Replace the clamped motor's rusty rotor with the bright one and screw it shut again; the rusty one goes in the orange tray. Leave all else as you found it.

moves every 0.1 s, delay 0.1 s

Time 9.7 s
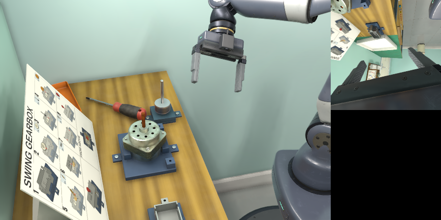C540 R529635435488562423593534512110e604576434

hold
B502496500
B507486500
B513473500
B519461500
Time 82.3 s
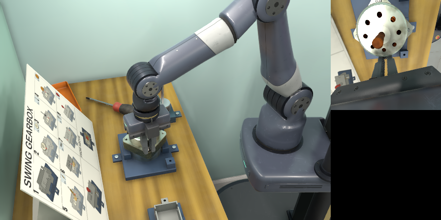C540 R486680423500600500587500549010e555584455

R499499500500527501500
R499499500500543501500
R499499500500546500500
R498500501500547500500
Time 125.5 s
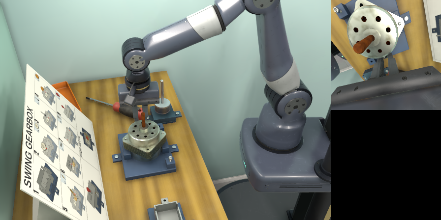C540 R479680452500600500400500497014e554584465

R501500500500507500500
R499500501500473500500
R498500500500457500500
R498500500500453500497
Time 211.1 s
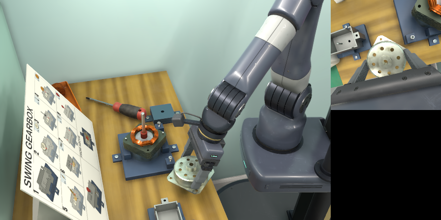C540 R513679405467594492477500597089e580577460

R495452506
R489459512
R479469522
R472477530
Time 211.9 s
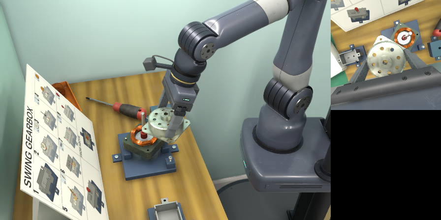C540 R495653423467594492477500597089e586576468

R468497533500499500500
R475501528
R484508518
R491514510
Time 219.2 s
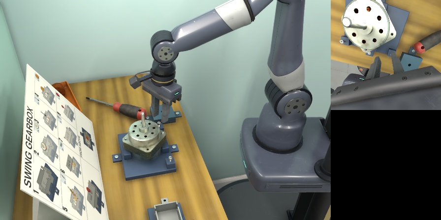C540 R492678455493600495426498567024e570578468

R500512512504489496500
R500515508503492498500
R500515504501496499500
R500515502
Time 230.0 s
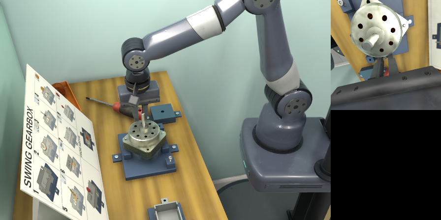C540 R478680452500600500406500467014e553584465

R500499500500491500500
R502499502500527500500
R503499502500544500500
R503499502500547500497
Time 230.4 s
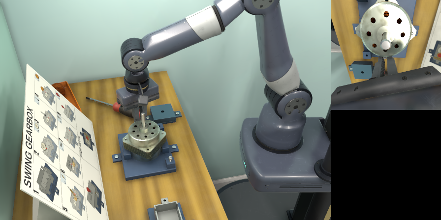C540 R478680452500600500411500454010e553584465

R503499501500548500497
R502499501500540501504
R501499501500507500500
R499499501500472500500
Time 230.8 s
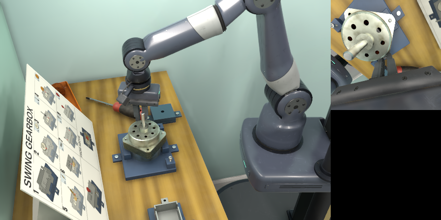C540 R479680452500600500402500519010e554583465

R498500500500456500500
R499500500500454500500
R499500500500454500500
R499499500500459500493
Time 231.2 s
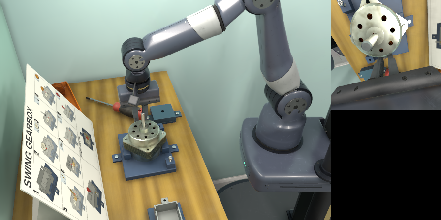C540 R478680452500600500406500467014e553584465

R500499500500493500500
R502499501500527500500
R503500501500543500500
R503500501500547500500
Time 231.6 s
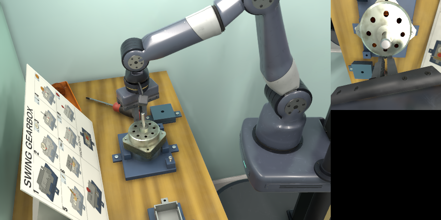C540 R478680452500600500411500454010e553584465

R503500501500547500497
R502499500500540500504
R501499500500507500500
R499499500500473500500
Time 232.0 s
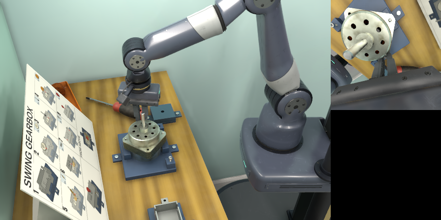C540 R479680452500600500402500519010e554584465

R498500501500456500500
R498500500500454500500
R499500500499454500500
R499499500499459500493
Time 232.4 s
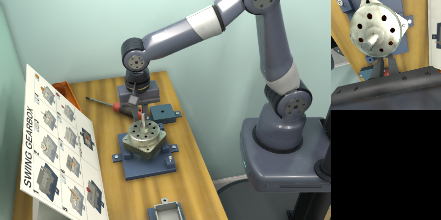C540 R478680452500600500406500467014e553584465

R500499501500493500500
R502499501500527500500
R503500501500544500500
R503499501500547500500
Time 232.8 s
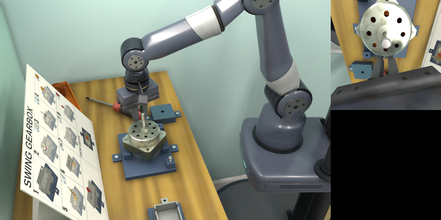C540 R478680452500600500411500454014e553584465

R503499501501546500500
R502499500501540500503
R501499500500507500500
R499500501500473500500
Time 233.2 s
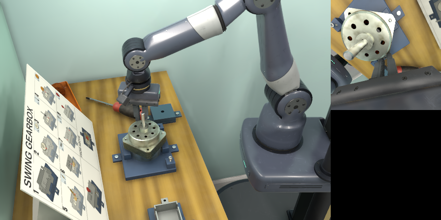C540 R479680452500600500402500519013e554584465

R499500501500456500500
R499500500499454500500
R499499500499454500500
R499499500500461500493
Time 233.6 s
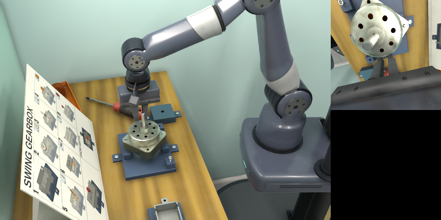C540 R478680452500600500406500466013e553584465

R500499500500493500500
R502500501500527500500
R503500502500543500500
R503500501500547500500
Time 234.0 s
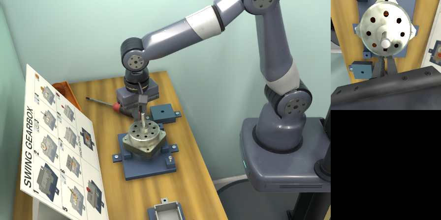C540 R478680452500600500411500454010e553584465

R503500501500547500500
R502500500501540500510
R501500500500509500504
R499500501500473500500
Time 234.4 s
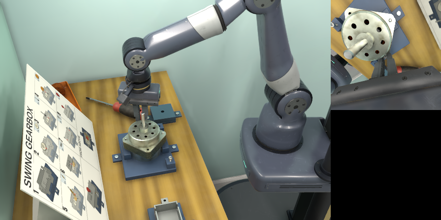C540 R479680452500600500402500518011e554584465

R499499501500457500500
R498499500500454500500
R499499500500454500500
R499500500500460500493
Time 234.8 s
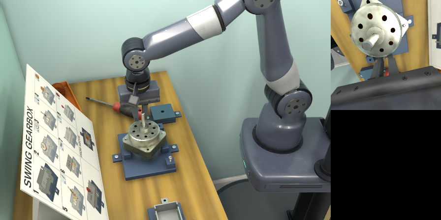C540 R478680452500600500406500467014e553584465

R500500500500492500500
R503500501500527500500
R503500501500544500500
R503500501500546500496
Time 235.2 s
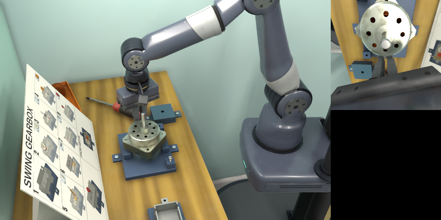C540 R478680452500600500411500455010e553584465

R503500501500546500500
R503500500500544500500
R502500500500527500500
R500500500500510500500
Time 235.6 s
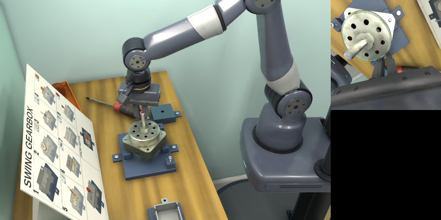C540 R479680452500600500402500520010e554584465

hold
hold
R499500500500480500510
R498500501500461500504
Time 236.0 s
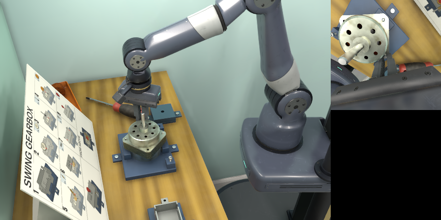C540 R479680452500600500404500529010e554584465

R498500501499453500500
R499499500499453500500
R499499500500454500500
R499499500500460500493
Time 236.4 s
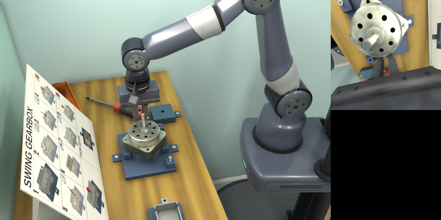C540 R478680452500600500406500467014e553584465

R500499500500492500500
R503499501500526500500
R503499501500543500500
R503499501500547500497
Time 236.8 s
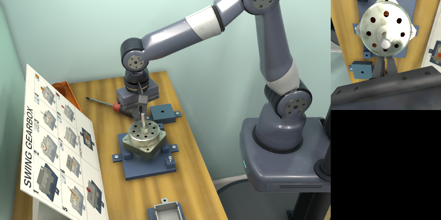C540 R478680452500600500411500454010e553584465

R503499501500547501497
R502499500500541501504
R501499500500508500500
R499500501500473499500
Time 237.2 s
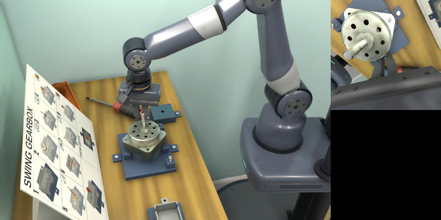C540 R479680452499600500402499519014e554583465

R499500501500456499500
R499500500500453500500
R499499500500452500500
R499499500500459500493
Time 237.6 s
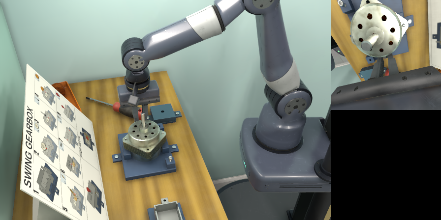C540 R478680452500600500406500467014e553584465

R500499500500492500500
R503500501500527500500
R503500501500544500500
R503500501500547500496
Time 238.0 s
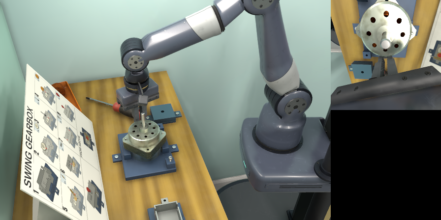C540 R478680452500600500411500454010e553584465

R503500501500548500500
R502500500500541500510
R501500500500508500504
R500499501500473500500
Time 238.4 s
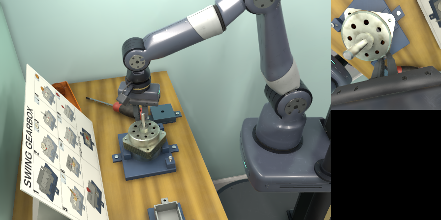C540 R479680452500600500402500519015e554584465

R499499501500457500500
R498499500500453500500
R498500499500453500500
R499500500500460500493
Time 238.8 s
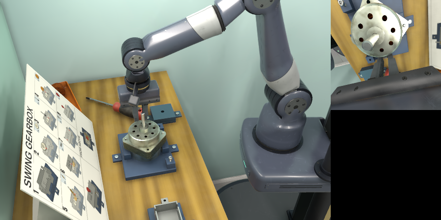C540 R478680452500600500406500466014e553584465

R500499501500492500500
R502499502500528500500
R503499502500544501500
R503499502500546501497
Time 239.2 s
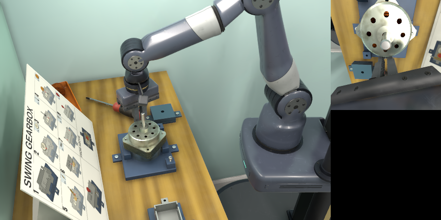C540 R478680452500600500411500454010e553584465

R503499501500547500497
R502499501500541500504
R501499501500507500500
R499499501500473500500
